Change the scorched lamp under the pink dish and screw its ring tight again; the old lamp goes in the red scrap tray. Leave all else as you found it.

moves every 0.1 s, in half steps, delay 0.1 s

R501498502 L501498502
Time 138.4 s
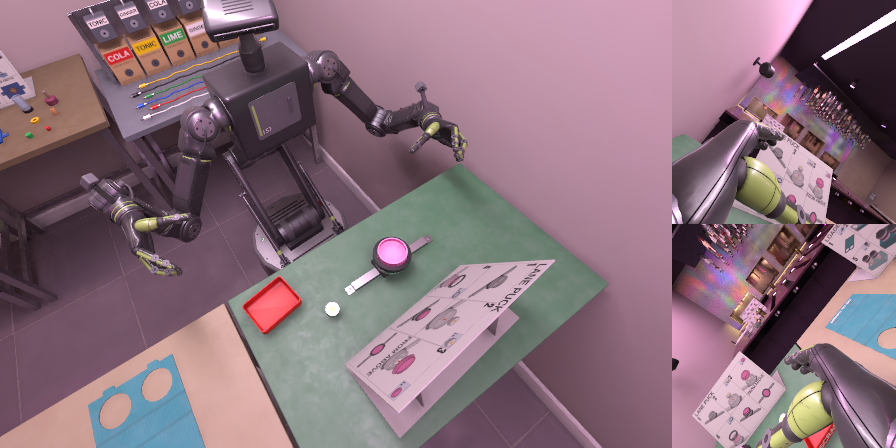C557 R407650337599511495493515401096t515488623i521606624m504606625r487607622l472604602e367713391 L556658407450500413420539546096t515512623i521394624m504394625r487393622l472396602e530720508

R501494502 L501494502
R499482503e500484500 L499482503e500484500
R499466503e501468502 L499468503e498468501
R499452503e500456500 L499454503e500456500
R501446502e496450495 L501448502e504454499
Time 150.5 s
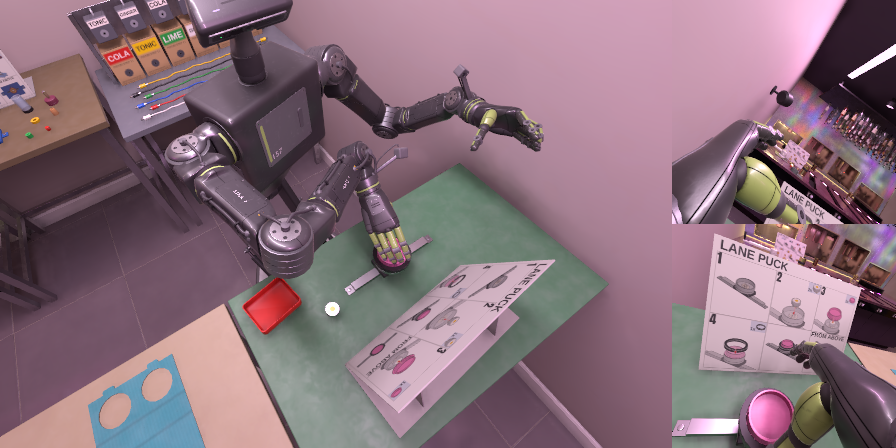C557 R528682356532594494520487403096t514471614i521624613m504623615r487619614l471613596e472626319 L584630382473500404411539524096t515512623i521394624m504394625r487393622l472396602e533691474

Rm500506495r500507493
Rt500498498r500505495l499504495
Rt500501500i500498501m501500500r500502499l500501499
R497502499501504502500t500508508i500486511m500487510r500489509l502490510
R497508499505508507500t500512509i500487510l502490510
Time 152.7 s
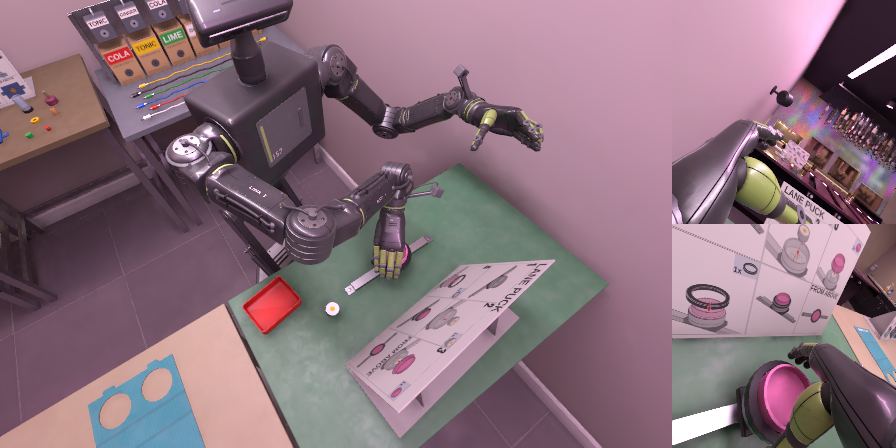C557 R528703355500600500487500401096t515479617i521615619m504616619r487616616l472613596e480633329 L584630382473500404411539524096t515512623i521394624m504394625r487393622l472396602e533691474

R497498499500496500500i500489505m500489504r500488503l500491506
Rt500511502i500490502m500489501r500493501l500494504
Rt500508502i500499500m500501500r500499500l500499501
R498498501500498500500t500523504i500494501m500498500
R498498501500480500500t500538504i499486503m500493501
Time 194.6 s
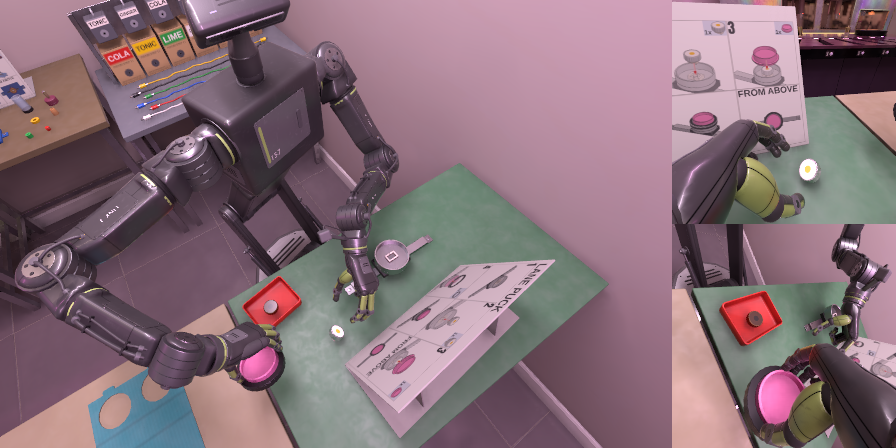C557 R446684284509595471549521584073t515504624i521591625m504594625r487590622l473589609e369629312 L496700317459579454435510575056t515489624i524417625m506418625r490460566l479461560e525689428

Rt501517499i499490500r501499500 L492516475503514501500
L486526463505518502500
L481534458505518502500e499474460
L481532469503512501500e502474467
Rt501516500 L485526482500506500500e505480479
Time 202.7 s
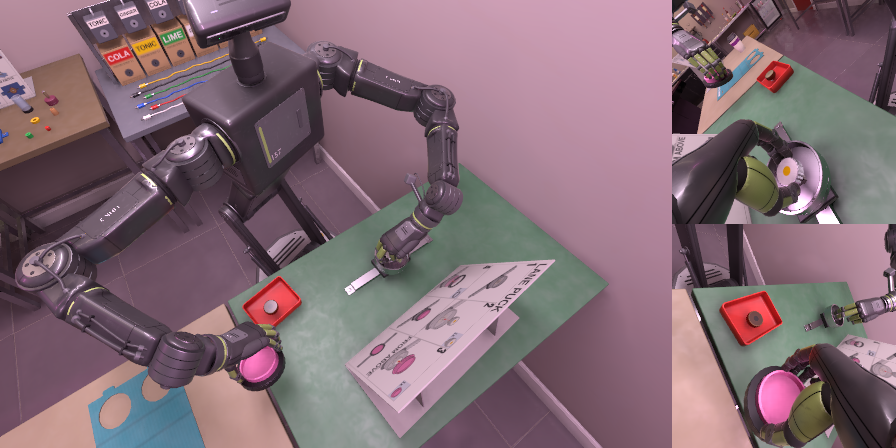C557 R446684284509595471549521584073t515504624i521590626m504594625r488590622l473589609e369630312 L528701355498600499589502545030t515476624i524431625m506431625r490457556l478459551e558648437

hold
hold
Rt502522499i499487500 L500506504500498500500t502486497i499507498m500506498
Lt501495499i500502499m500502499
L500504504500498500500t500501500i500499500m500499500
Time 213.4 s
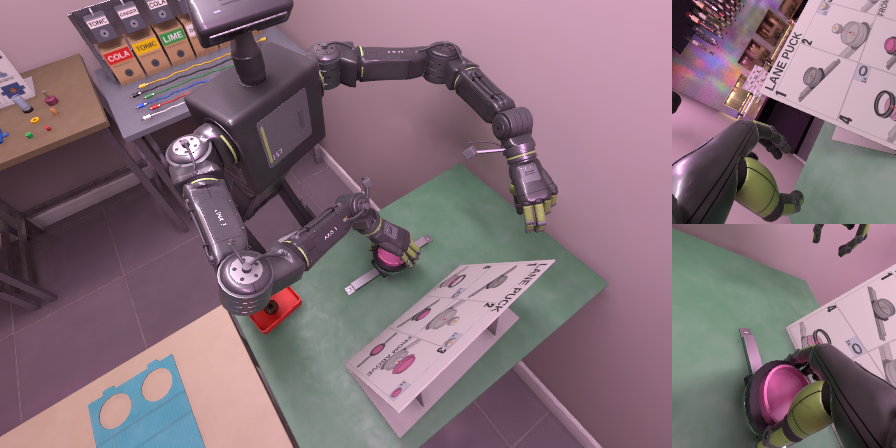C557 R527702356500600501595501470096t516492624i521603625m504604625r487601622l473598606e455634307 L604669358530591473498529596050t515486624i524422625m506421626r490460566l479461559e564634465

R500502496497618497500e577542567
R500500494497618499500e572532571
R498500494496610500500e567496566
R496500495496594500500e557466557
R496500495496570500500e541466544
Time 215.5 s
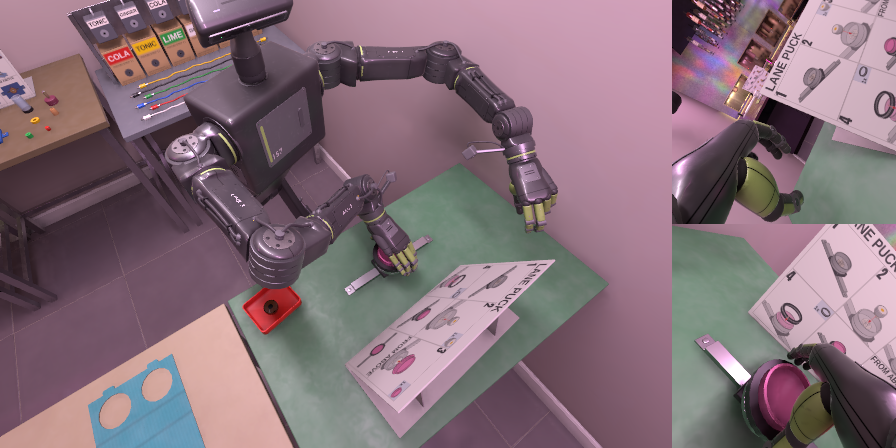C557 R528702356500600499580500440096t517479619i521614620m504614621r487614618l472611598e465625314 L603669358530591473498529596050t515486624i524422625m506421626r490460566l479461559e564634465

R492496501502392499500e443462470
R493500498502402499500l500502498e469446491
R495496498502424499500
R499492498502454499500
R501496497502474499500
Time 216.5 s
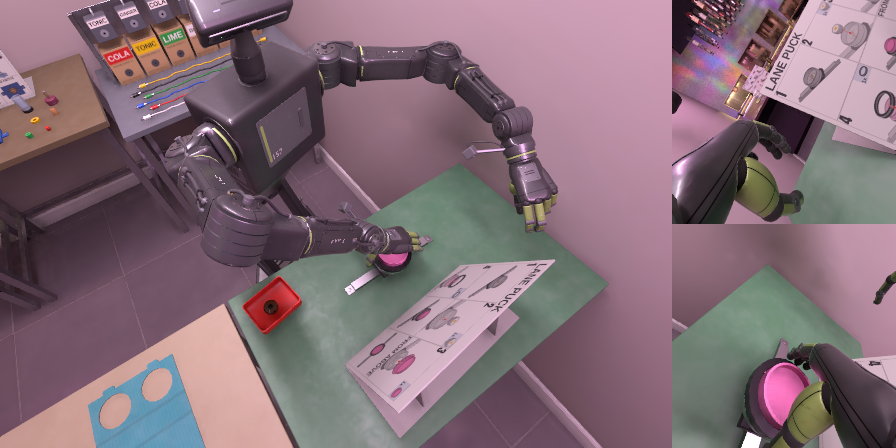C557 R526702355500600499587500549096t516480619i521614619m504614621r487614617l472612596e458603314 L604669358530591473498529596050t515486624i524422625m506421626r490460566l479461559e564634465

R493500503502476499500
R494498500500478500500e472572466
R496498500500478500500
R498498501500462500500e484586481
R496498501500438500500e489614487 Le500498496
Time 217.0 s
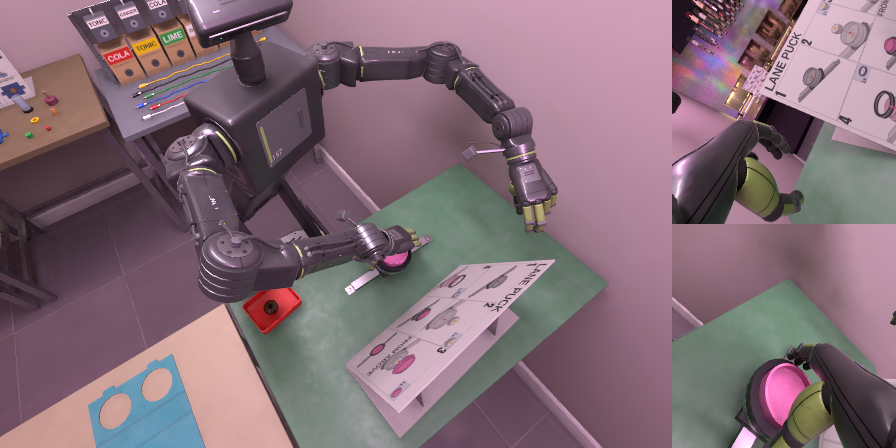C557 R526702355501600499574500567096t516480619i521614619m504614621r487614617l472612596e452618306 L603669358530591473498528596050t515486624i524422625m506421626r490460566l479461559e564634465

R495498498500424500500e506610504
R496498495500410500500
R499498496500396500500
R499498498498386501500
R501496497498382501500e595502573
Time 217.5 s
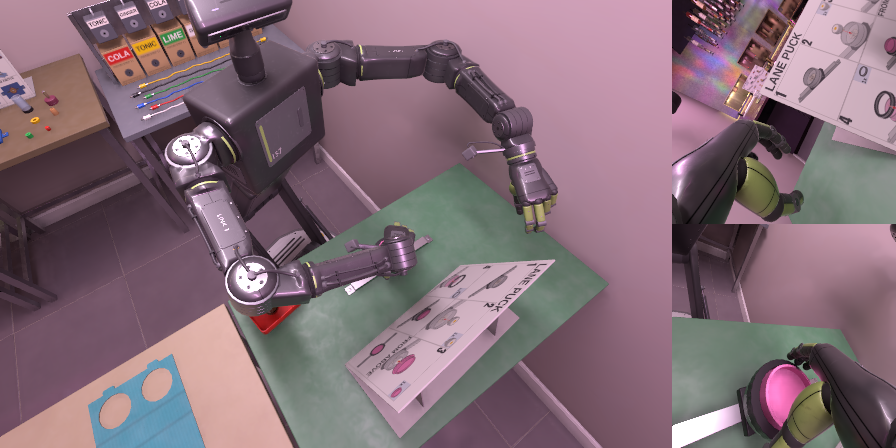C557 R526702354501600500508500600096t516480619i521614619m504614621r487614617l472612596e457640309 L604669358531591474498528596050t515486624i524422625m506421626r490460566l479461559e564633465

R501496497498382501500e596484581
R502496495496384501500
R502494495496396501500e569484578
R501496497496416501500
R499496496496448500500
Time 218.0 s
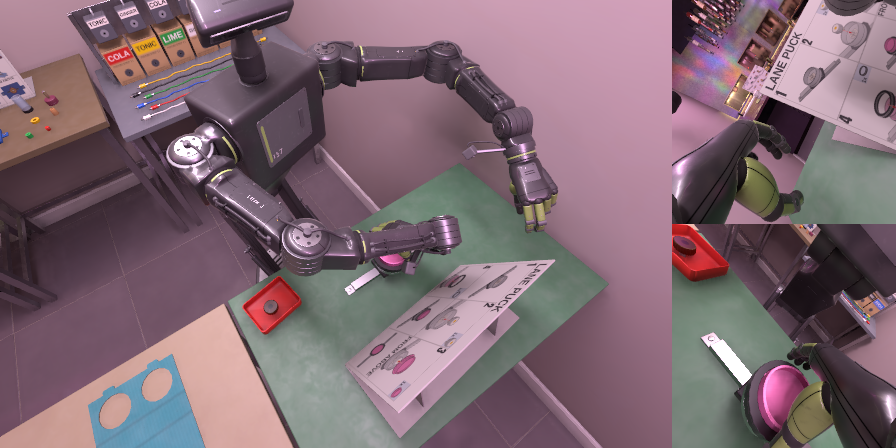C557 R526702354501600501422500563096t516480619i521614619m504614621r487614617l472612596e479638328 L604669358530591473498529596050t515486624i524422625m506421626r490460566l479461559e564634465

R499496496497480499500
hold
hold
R496498501t499502501i500498501m500497501r500497501l500497503
Rt499513506i500489506m500488505r500488504l500489508
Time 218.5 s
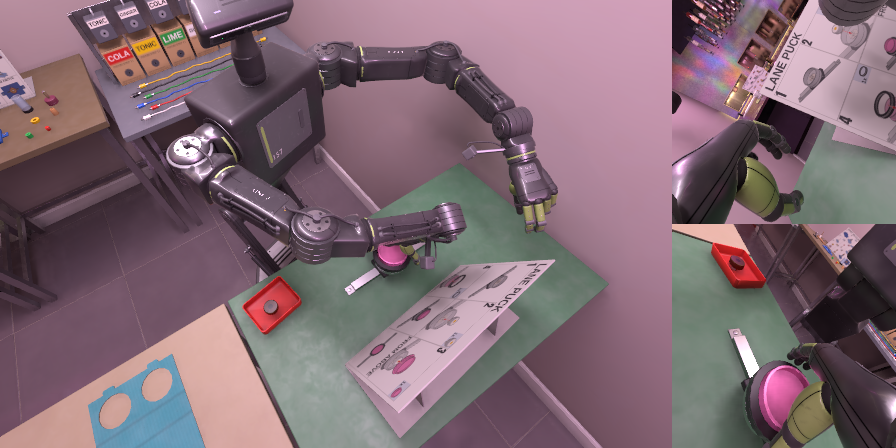C557 R527702353500600501407500536096t516480619i521614619m504614621r487614617l472612596e482637332 L604669358530591473498529596050t515486624i524422625m506421626r490460566l479461559e564634465

R496498501500502500500m500488504l500490507
R496498500500508500500t500511504i500487504m500489503r500491502l500490506
R496498500500532500500t500502500i500496501m500501500r500497501l500498501
R496500500499560498500t501516503i499493502m500498500
R496502500499588498500t502532504i498487503m500494501
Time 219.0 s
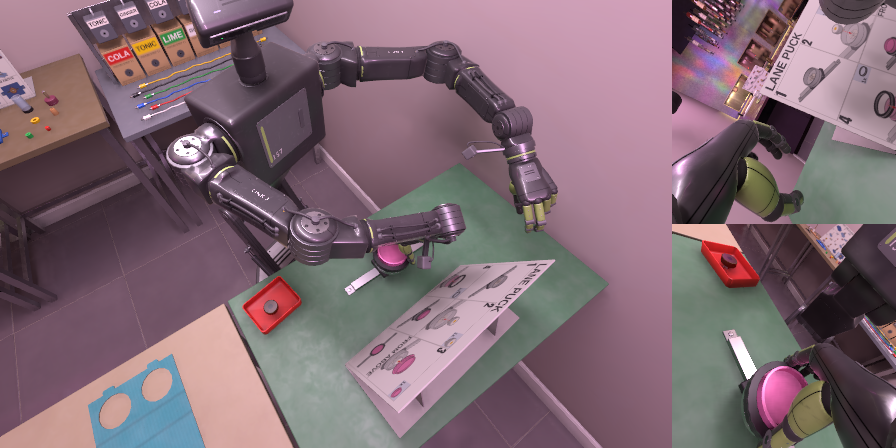C557 R526702354500600500409500540096t514488623i522604625m504604625r487601621l472600605e480638330 L604669358530591473498529596050t515486624i524422625m506421626r490460566l479461559e564634465

R494502502501608497500t503541503i498481504m500491501e438512430
R493502505501616497500t503539503
R493504505501618497500t503543502i498476504m500486500r500495500l500498501e411506425
R496506506501618497500t503542502e410496434
R498506505501616497500t503543502m500487501
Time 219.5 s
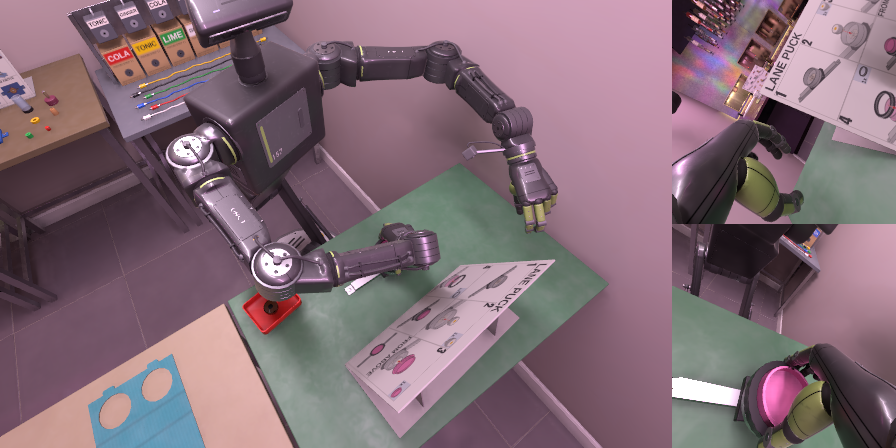C557 R526701354500600499475501597096t514491624i522604625m504604625r487601622l472599605e463640312 L604669358530591473498529596050t515486624i524422625m506421626r490460566l479461559e564634465

R497506503502598499500r501496501e438474462
R496506501502580499500
R497506499500572500500e480448486
R497506499499566498500
R495506498499560498500e492464497
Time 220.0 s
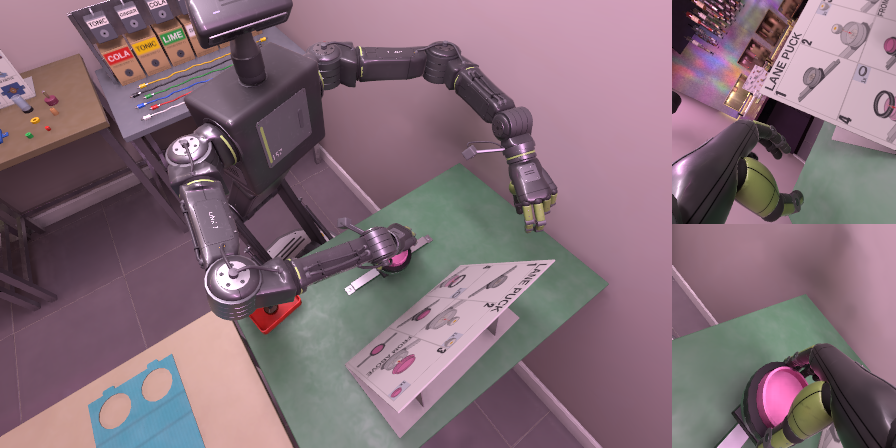C557 R526701356500600500566500575096t514490624i521603625m504602626r487598622l472597606e449630303 L604669358530591473498529596050t515486624i524422625m506421626r490460566l479461559e564634465

R494506500500558500500i499479503m501489500r500498500e495500498
R496508500500556500500
R494506500500562500500
R496506500500572500500
R498506501500582500500
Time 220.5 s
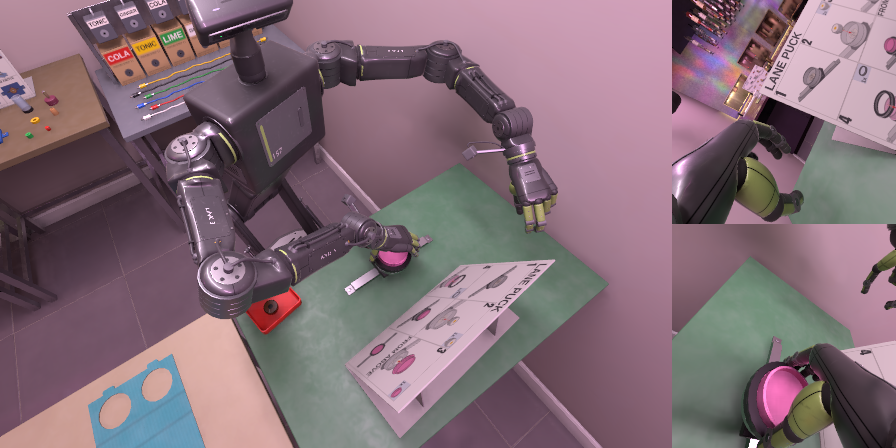C557 R527701356500600500593500536096t514490624i522603625m504603626r487599622l472597606e448628303 L604669358530591473498528596050t515486624i524422625m506421626r490460566l479461559e564633465

R497506499499594498500t505543502r500496501e541544523
R499506498499608498500
R499506498499616498500e579540553
R499504498500618500500
R499504498498618501500e576540569
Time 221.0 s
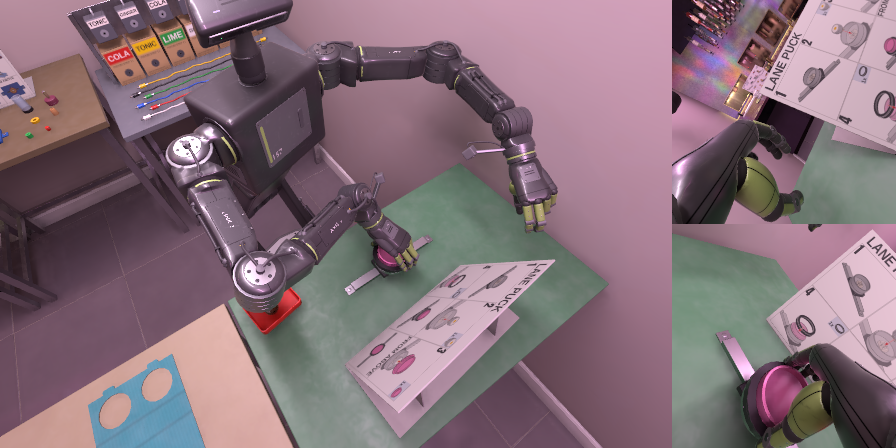C557 R528701355501600501582500443096t515490624i522603625m504602626r487598622l472597606e460639310 L604669358530591473498529596050t515486624i524422625m506421626r490460566l479461559e564634465

R499504498498616501500e578508575
R497504497498604501500e568470564
R497504497497586499500e553460553
R497504499497558499500e534476538
R496502500498526501500
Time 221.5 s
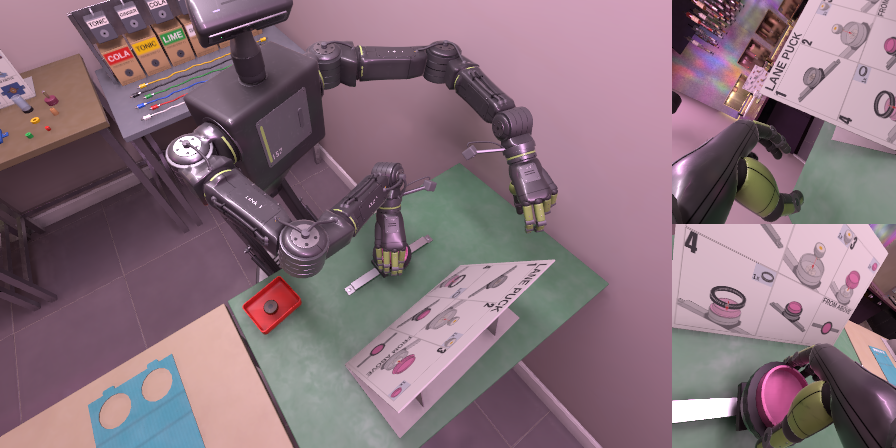C557 R528702354501600500498500400096t515490624i521603625m504602625r487598622l472597606e477638326 L604669358530591473498529596050t515486624i524422625m506421626r490460566l479461559e564634465

hold
R498504501
hold
Rt502541503i499483504r501498500
Rt501519503i499491502m500495500r500499500
Rt500499500i500501500m500501500r500501500e504492505
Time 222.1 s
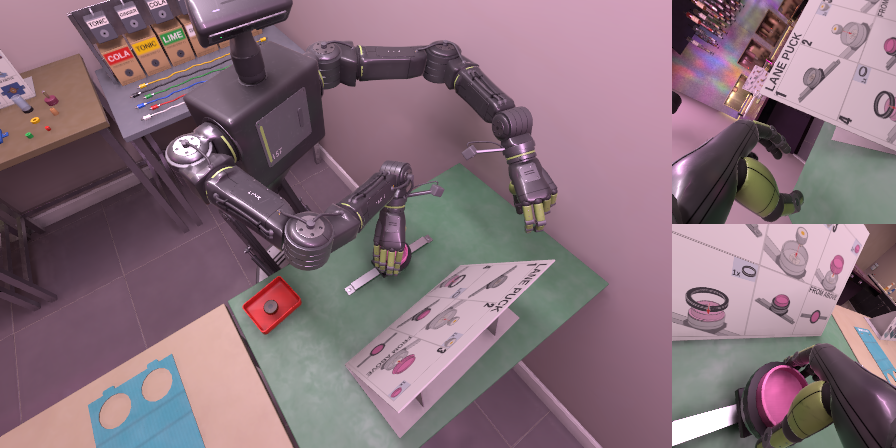C557 R528702354501600500487500401096t515490624i521603625m504602625r487598622l472597606e479637328 L603669358531591473498529596050t515486624i524422625m506421626r490460566l479461559e564634465

Rt500498499i500502499m500502500r500502500l500502499e507486508
R496502501500498500500t500497499i500504498m500504499r500503500l500504498e507480506
R496500501500480500500t500492496i500511495m500510496r500514496l500514491
R497498503500452500500t500488494i500513493m500510496r500514495
R495498504500422500500t500493496i500514491m500506497r501510496
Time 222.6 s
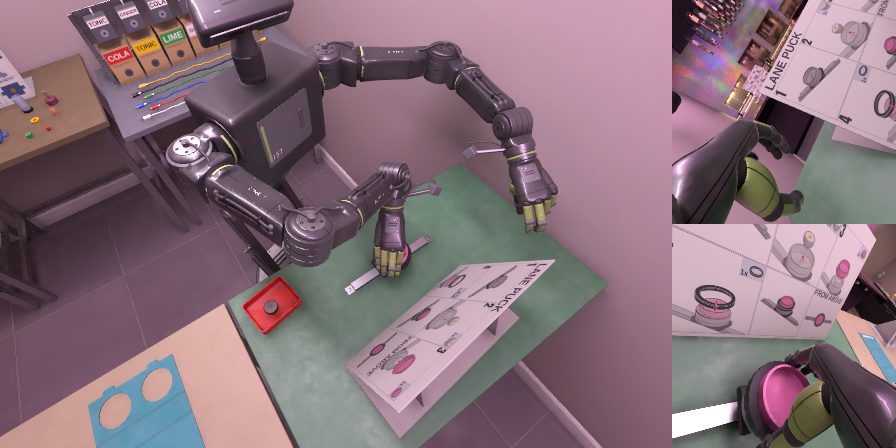C557 R528702355500600500493500400096t515484622i521607624m504608624r487605621l473602604e479633328 L604669358530591473498529596050t515486624i524422625m506421626r490460566l479461559e564634465

R494498502498400501500t500499499i500507496l499506496
R494498502498388501500i500499499l499505496
R493498503501384502500i500496502
R491498504501384502500t500501500l499502499e426472441
R492498501502384499500l499503498e424464448
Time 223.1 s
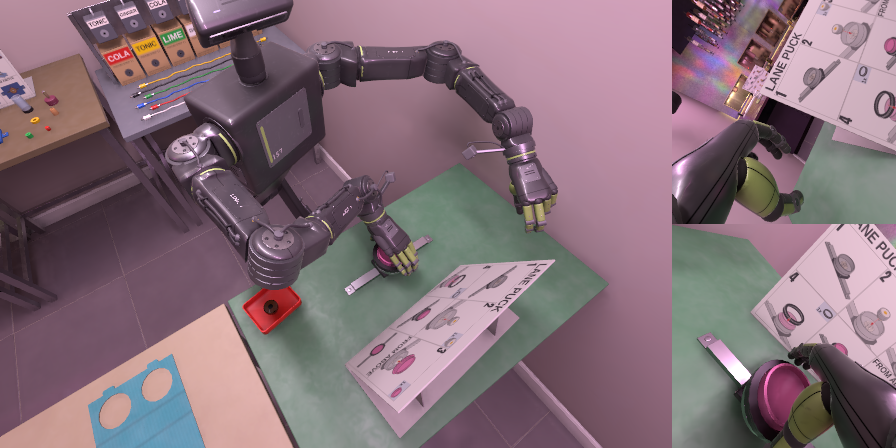C557 R528702356499600499582500443096t515479619i521615619m504614621r488615617l473610598e467626315 L604669358530591473498529596050t515486624i524422625m506421626r490460566l479461559e564634465

R492498501502390499500l499502499e436462463
R493498498503400501500e459454482
R495498498503414501500
R499494496501444497500
R500494496501472497500e511460517
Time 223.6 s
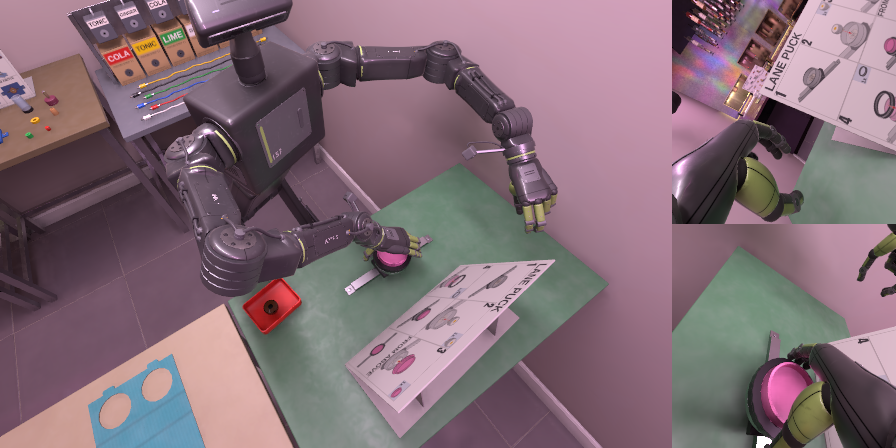C557 R526703356499600499597501526096t515480619i521614620m504614621r488615617l471612597e454614308 L603669358530591473498528596050t515486624i524422625m506421626r490460566l479461559e564634465

R499498498502484499500
R497498499500486500500
R494498500501486502500
R496498500500486500500
R500498496499486498500e522472528
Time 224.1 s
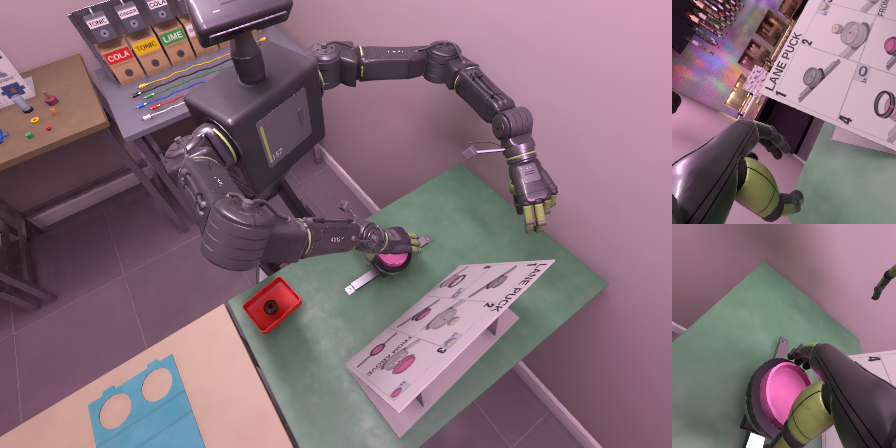C557 R526702356500600500588500547096t515480619i521614620m504614621r488615617l471612597e458604313 L604669358530591473498529596050t515486624i524422625m506421626r490460566l479461559e564634465

R499498498499486498500e503502501
R497498503499484498500e487532477
R491500505501484502500
R494498500501484502500
R496498500500484500500
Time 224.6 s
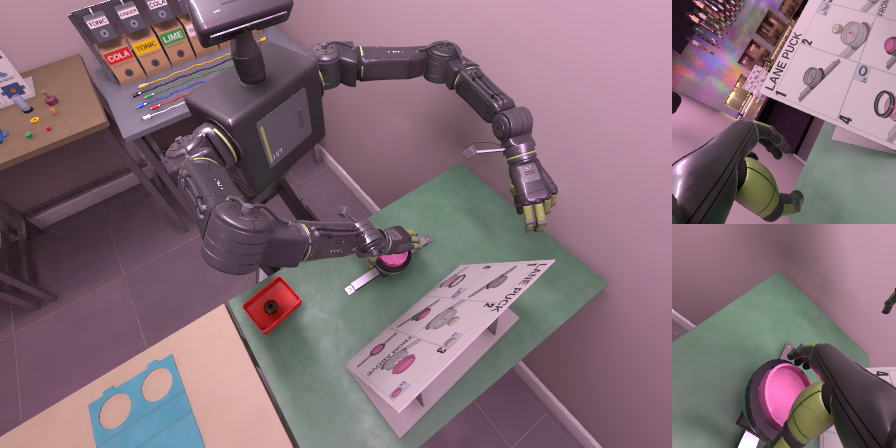C557 R526702356500600500581500559096t515480619i521614620m504614621r488615617l471612597e457605312 L604669358530591473498529596050t515486624i524422625m506421626r490460566l479461559e564634465

R496498501500484500500
R496498501500484500500
R498498501500478500500
R498498501500456500500
R495498498500436500500e504576494
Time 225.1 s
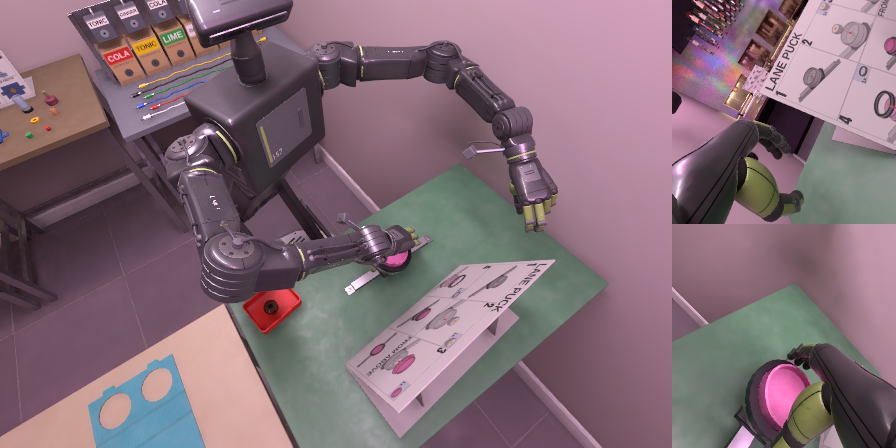C557 R526702355500600499568501573096t515480619i521614620m504614621r488615617l471612597e452617306 L604669358530591473498529596050t515486624i524422625m506421626r490460566l479461559e564634465

R494500496502426499500
R499498496500410500500e544550526
R499498496498392501500
R499496498500384500500e584524562
R499500498498382501500
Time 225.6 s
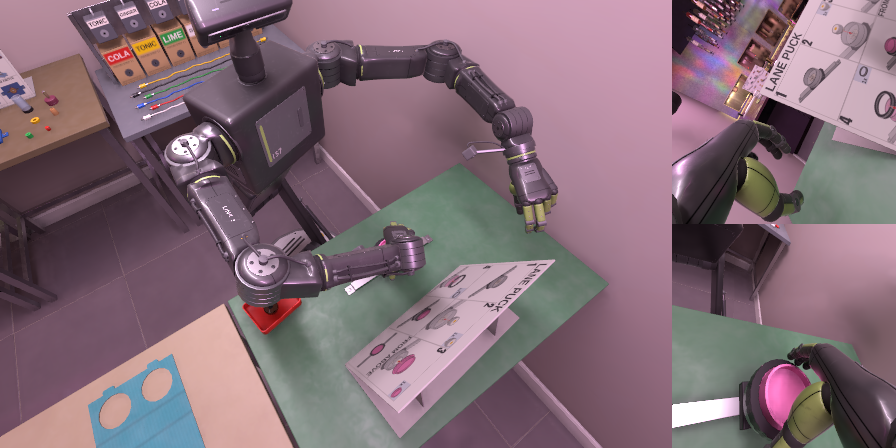C557 R526702354501600500491500600096t515480619i521614620m504614621r488615617l471612597e460633310 L604669358531591473498528596050t515486624i524422625m506421626r490460566l479461559e564633465

R501498497496382501500e587502586
R500496496496386501500
R502496495496402501500
R500498496496424501500
R499496498498458501500e520508531
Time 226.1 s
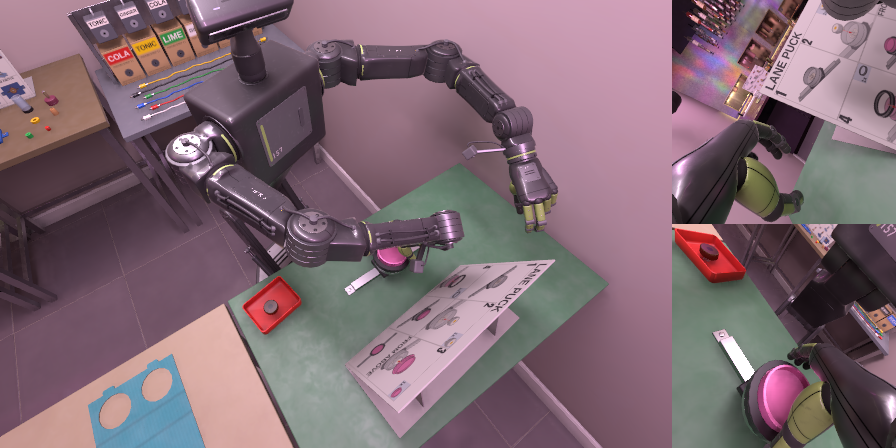C557 R527702354501600501415500552096t515480619i521614620m504614621r488615617l471612597e480635329 L604669358530591473498529596050t515486624i524422625m506421626r490460566l479461559e564633465

R497498497497486499500
hold
R497496499
hold
hold
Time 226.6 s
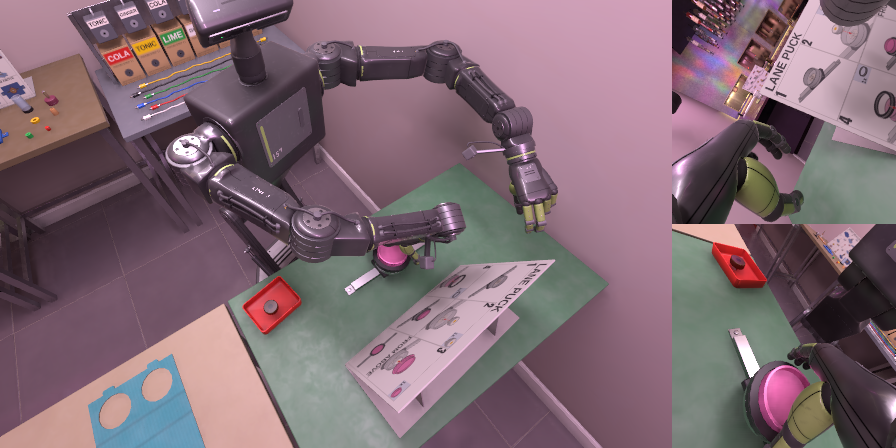C557 R527702353501600500406500535096t515480619i521614620m504614621r488615617l471612597e482636332 L604669358530591473498529596050t515486624i524422625m506421626r490460566l479461559e564633465

R498498501
hold
hold
hold
Rt500511506i500488506m500488505r500488504l501490507
R496498501500502500500e501512504
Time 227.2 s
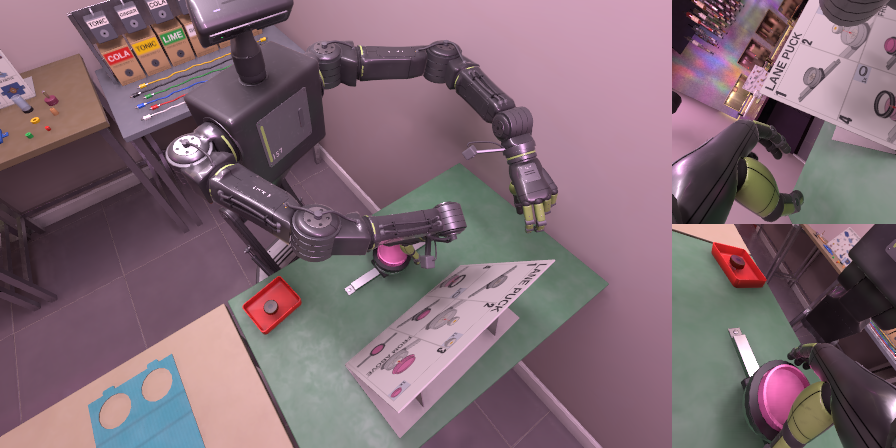C557 R527702353501600500406501535096t515480619i521614620m504614621r488614618l471611597e482636332 L604669358530591473498529596050t515486624i524422625m506421626r490460566l479461559e564634465

Rt500512504i500486504m500489503r500490503l500490506
R497498499500508500500t500503501i500495501m500501500l500496502
R496500500499532498500t500513503i500494502m500498500
R496500501499560498500t501528504i499487504m500493501 L497498499
R494500502502588499500t502538502i498480504m500489501
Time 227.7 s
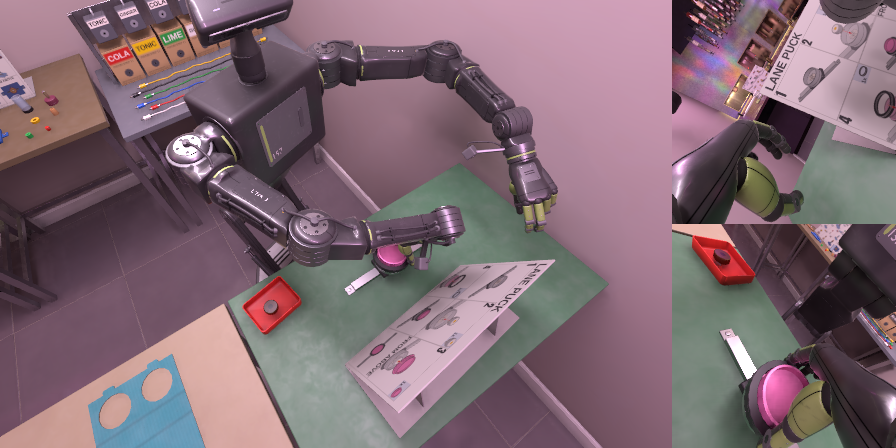C557 R527702353501600500411501545096t515490624i522604624m504606625r488602621l472600604e481638330 L604669358530591473498529596050t515486624i524422625m506421626r490460566l479461559e564633465

R493502505502608499500i498479504m500488501r500494501
R492502507501616497500t501539502i498475504m500484501r500493501l500497502e423512423
R492502507501618497500t500539502e413502424
R496504506502618499500m501486501l500498501e413498435
R498504505502614499500
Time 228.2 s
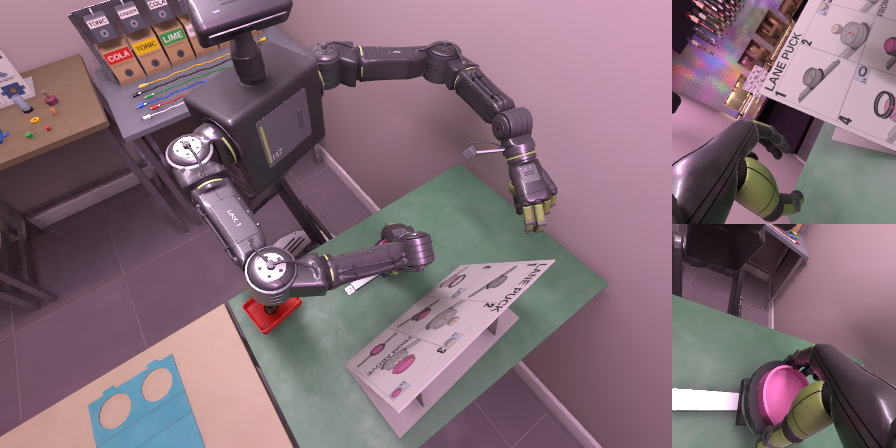C557 R526702354500600499497501600096t515491624i521603625m503603625r487600622l472598606e462640312 L603669358530591473498529596050t515486624i524422625m506421626r490460566l479461559e564634465

R498504505501598497500
R498504505503580497500e458468475
R499504503502572499500
R499504503500566500500
R498504501499560498500
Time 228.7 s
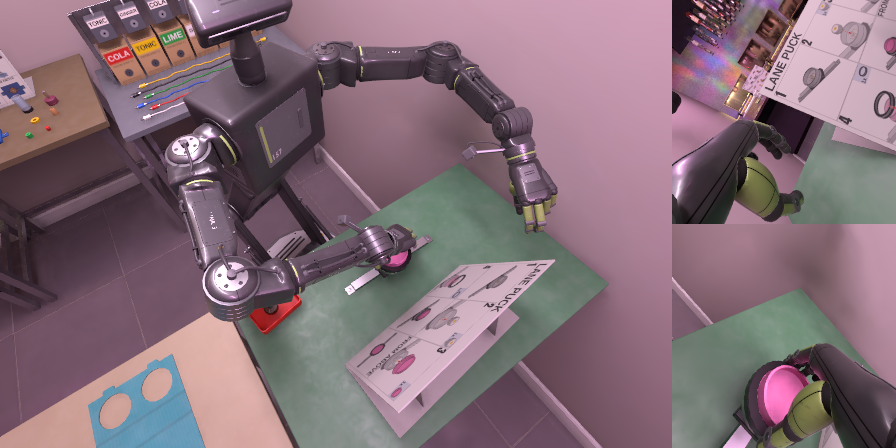C557 R526702355500600499571501570096t515491624i522602625m504603625r487600622l472596607e448632303 L604669358530591473498529596050t515486624i524422625m506421626r490460566l479461559e564634465

R498504501501556497500e500472500
R496504501502554499500
R499504503500558500500
R499504503499570498500
R501504502499580498500t503542502i498479503r501495501
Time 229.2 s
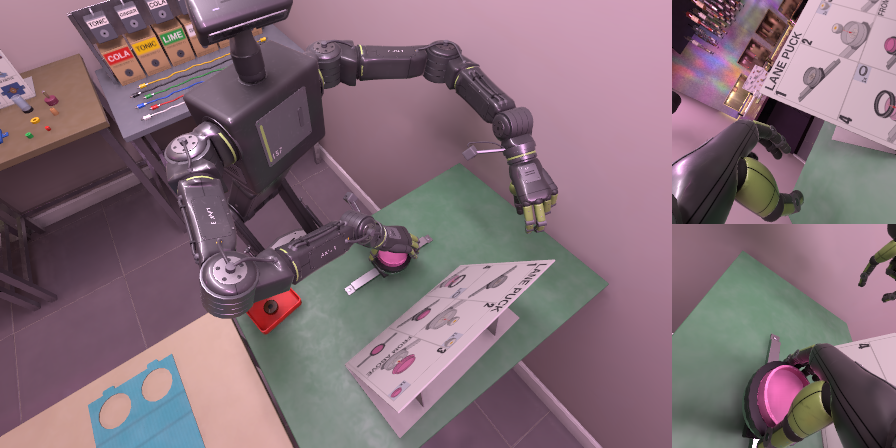C557 R527702356499600500597501524096t514491624i522602625m504603625r487600622l472596607e448628303 L604669358530591473498528596050t515486624i524422625m506421626r490460566l479461559e564633465

R500504500499592498500e541540523
R502502499499606498500
R504502499499616498500e575540550
R503502497499618496500
R501502497497618497500e577542571
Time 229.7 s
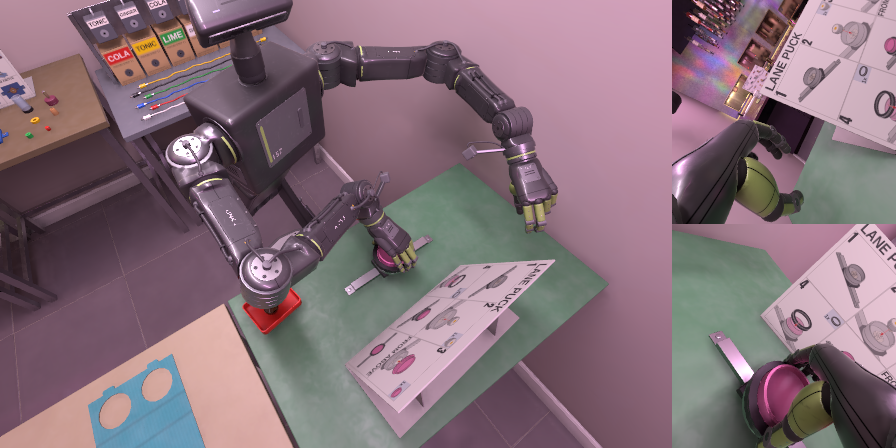C557 R528702356500600501576501435096t515491624i521602625m504603625r487600622l472596606e460638310 L604669358531591473498529596050t515486624i524422625m506421626r490460566l479461559e564634465

R500502496497618499500e576510574
R499502496497606499500e568470566
R499500496496588500500e557458557
R497500497496562501500t507541503i497479504r501495501e534472538
R493500498498530501500t512540503m499485501
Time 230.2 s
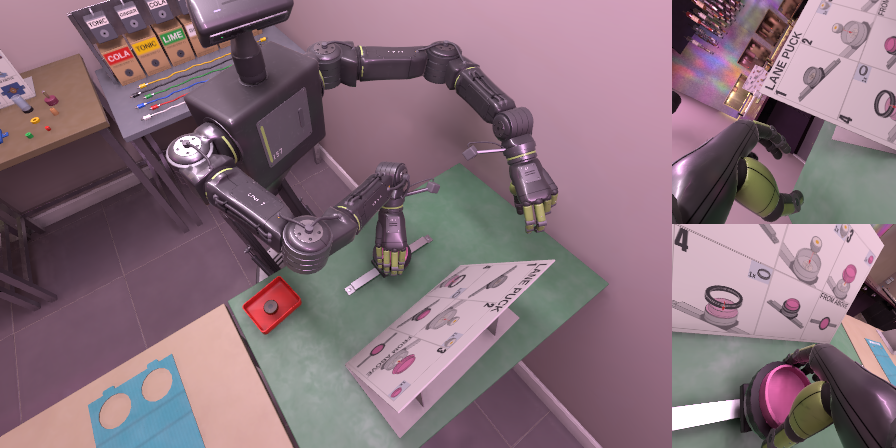C557 R529702355501600501493501400096t507492623i523602625m506605625r488602622l472596606e478638327 L604669358530592473498529596050t515486624i524422625m506421626r490460566l479461559e564634465

Rt517540503i495479503
R491500499498506501500t519540503i494479503m497485500r499493501
Rt520541503
Rt509520504i497490502m498493500r499497501l500501500
R496500500t498500500i501500500m501500500r500501500l500501500
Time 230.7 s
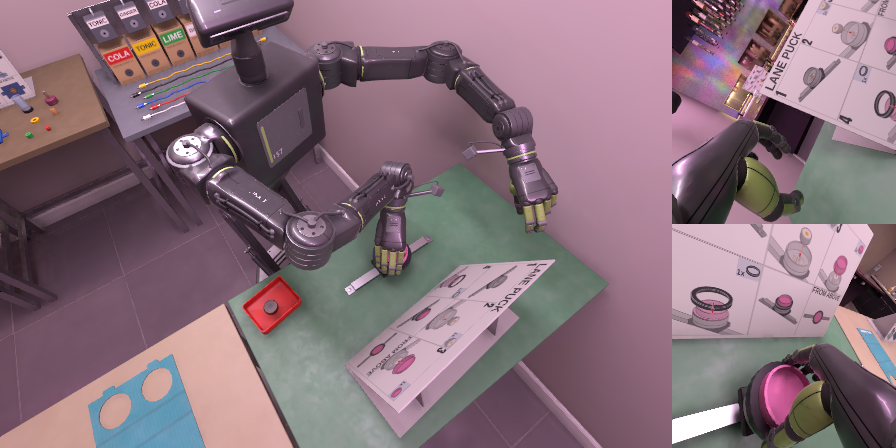C557 R529702355501600501489501401096t509492624i524602626m506604625r489602622l472596606e479636328 L604669358531591473498529596050t515486624i524422625m506421626r490460566l479461559e564634465

R496500500498506501500t497498499i500502500m501502500r501503500l500502499
R498498501t499497499i500504499m500504499r501504500l500503499
R500496500500500500500t501491496i498509495m499509495r500511495l500511494
R500494500t506489494i497513493m498510494r499510495l500514491
R499482498500498500500t506493496i497508495m498505497r499508496e503480501
